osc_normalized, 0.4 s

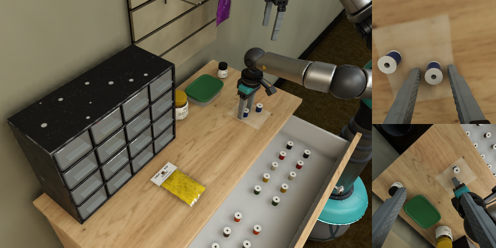R 418 -131 445, 0 0 -100, 0 100 0, 80. L 487 -31 177, 0 -1 -100, 77 64 -1, 40. Camera 816 771 972, -10 -69 -72, -99 13 2

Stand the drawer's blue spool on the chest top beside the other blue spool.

[0.000, 0.000, 0.000, 0.000, 0.000, 0.000, -1.00, 0.005, -0.001, 0.154, 0.000, 0.000, 0.000, 0.01]
